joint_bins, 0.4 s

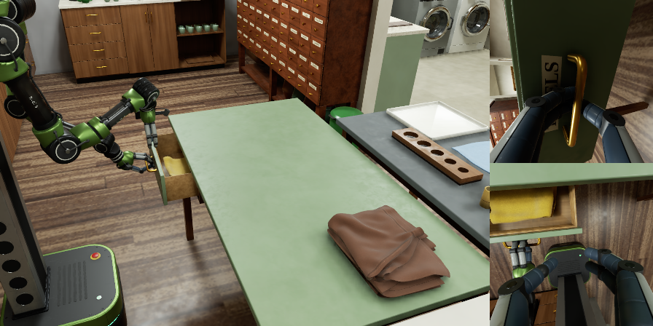R joints -22 8 105 31 -96 122, 472 -12 903, 0 -10 -99, -2 -99 10, 39, tips 0 -29 146, 12 28 147, -12 28 147. L joints -19 -16 82 -14 -39 27, 475 144 704, 93 -1 -37, -37 0 -93, 0, tips 0 4 143, 12 1 144, -12 0 144. Torso joints 658. Base. Camera 320 -1504 1687, 29 80 -52, 94 -34 0

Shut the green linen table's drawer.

128 128 128 128 128 128 80 128 128 128 128 128 128 128 128 128 137 150 109 135 127 114 0 128 128 128 128 128 128 128 128 128 128 128 128 128
